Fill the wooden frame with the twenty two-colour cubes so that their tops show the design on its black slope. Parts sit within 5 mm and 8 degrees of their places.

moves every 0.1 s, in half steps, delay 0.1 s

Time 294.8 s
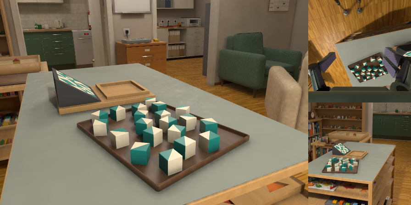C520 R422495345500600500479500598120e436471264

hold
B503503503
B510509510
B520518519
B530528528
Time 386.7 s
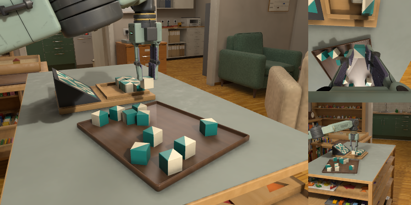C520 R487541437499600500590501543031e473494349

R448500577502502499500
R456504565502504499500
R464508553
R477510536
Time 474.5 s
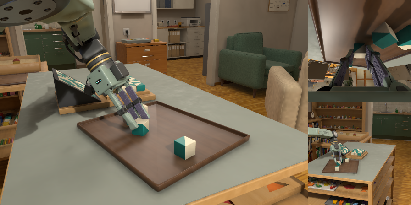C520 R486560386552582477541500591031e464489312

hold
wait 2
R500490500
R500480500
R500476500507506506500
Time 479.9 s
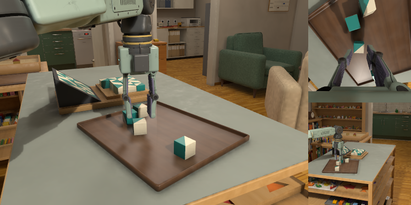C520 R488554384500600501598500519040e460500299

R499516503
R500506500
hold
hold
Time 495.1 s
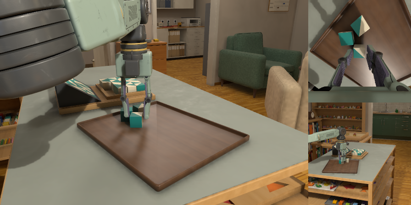C520 R486558396500600500600500494036e467506308

hold
R500500500500500500496
hold
hold
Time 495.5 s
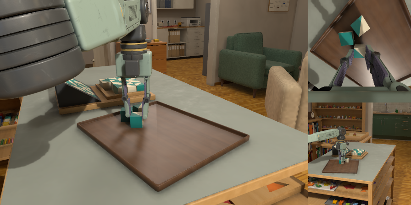C520 R486558396500600500600500494031e467506308

hold
R500484500
R500466500
R500452500
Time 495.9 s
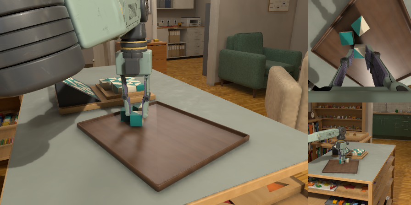C520 R486553396500600500600500494031e466504308

R499448503500502500500
R492448517500512500500
R482456534498524501500
R473464558500534500500
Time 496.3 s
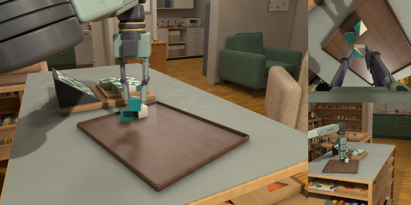C520 R484543400500600500598500483031e467498311

R467476575500538500500
R461490585500538500500e517478575
R457496593500538500500
R456500593502538499500
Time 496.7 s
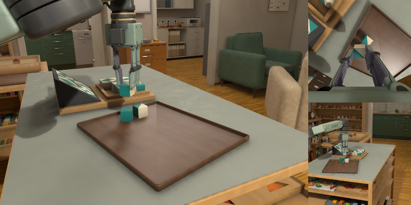C520 R477541416500600499592500460031e470492327

R457500593502540499500
R457500593503540501500
R457500591501538502500
R456500593500538500500
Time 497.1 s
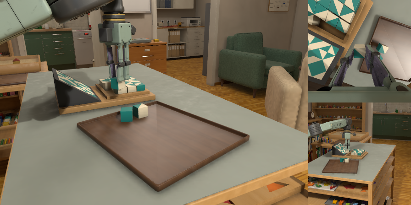C520 R466541437499600500575500434031e470488345

R457500593501538497500e492490591
R459498587502538499500e496514587
R463500580502538499500e496522580
R468506566502536499500
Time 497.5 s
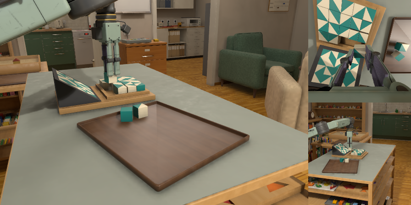C520 R459541453499600500557500418031e469489363

R476510554502532499500
R485508535502524499500
R491506524500516500500
R496508511
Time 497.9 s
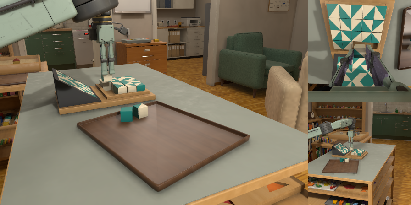C520 R455543462500600500541500409031e467489372

R497510503
R500508500
R502506499
hold
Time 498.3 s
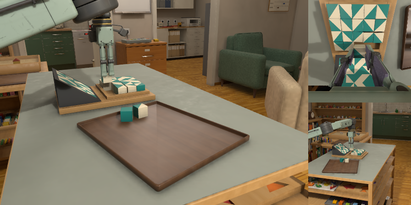C520 R455544462500600500541500409031e467490372

hold
hold
R498512501
R498522501
R502528506
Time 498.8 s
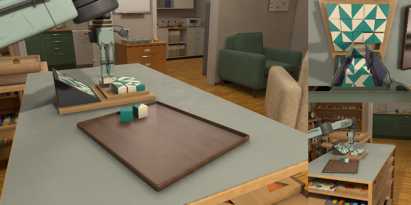C520 R455546462500600500541500409031e467491372

R505524511
R505520511
R502518506
R501512502
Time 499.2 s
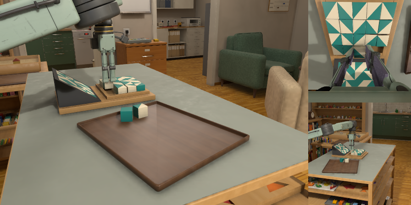C520 R456551463500600500541500409031e468493374

R500508500503500501510
R500504500500500500508
R499502498500500500500
hold
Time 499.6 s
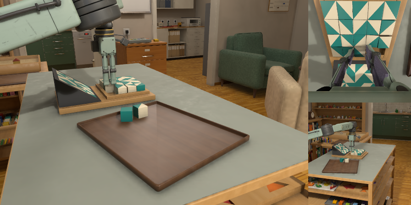C520 R456552463500600500541500409039e468493374

hold
hold
hold
R500482500
R500464500
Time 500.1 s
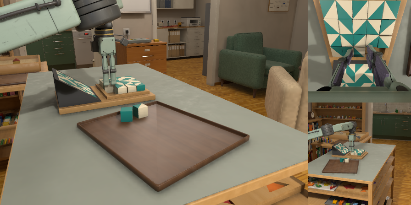C520 R456551463500600500541500409039e468493373

R500450500
R501452497499502498505
R506466484501506493500
R509486466503510486500e508494464
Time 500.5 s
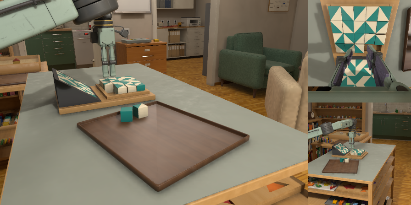C520 R456542462502600501539500408044e466488372

R516494441505512481500e518504440
R521498423505514476500e515494424
R524500411505516476500e515496413
R525502406505516476500e515506413
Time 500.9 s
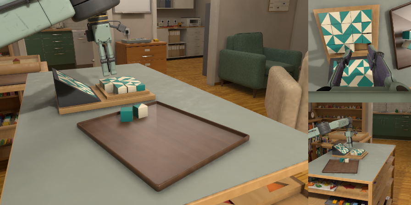C520 R460541448518598504530498405044e470488358

R526506404505516476500e508504409
R526510404505516476500e498492409
R525516406505514476500e491490410
R527522406505516476500
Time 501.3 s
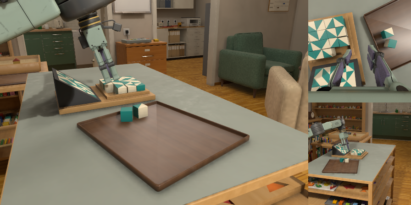C520 R464543431533594505520498402044e470487339

R526528408502516475500
R521530417503516477500
R516530432504514479500
R515528443503512481500
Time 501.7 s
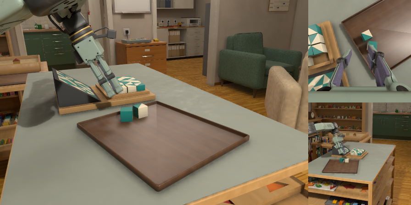C520 R470549411551586504508500400044e467486323

R510520463503508486500e499512477
R507514475500506491500e504520485
R504508489500504496500e505516496
hold
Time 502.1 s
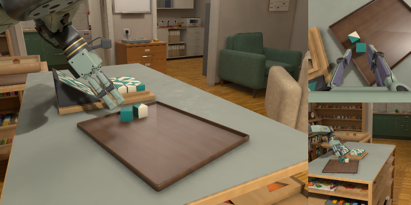C520 R471552405557582502504500400044e467489320

hold
hold
R506514499
R514528498
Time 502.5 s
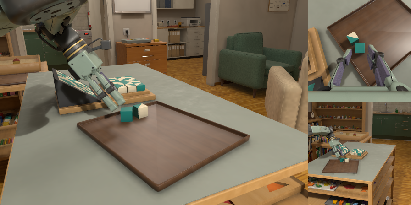C520 R472553405557582502503500400044e467489320

R517532499
R513526501
R509520500
R506512499
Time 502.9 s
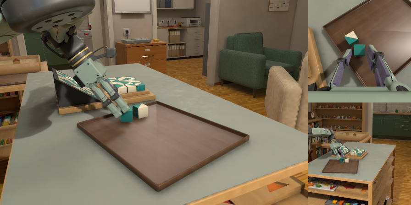C520 R475559405557582502503500400044e468492320

R504506500
hold
hold
R498500501500500500485
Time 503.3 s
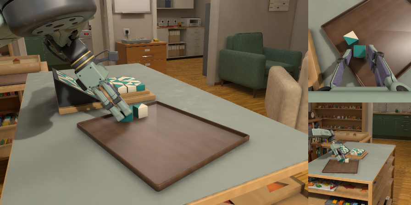C520 R475560405557582502503500400044e468492320

hold
hold
hold
hold
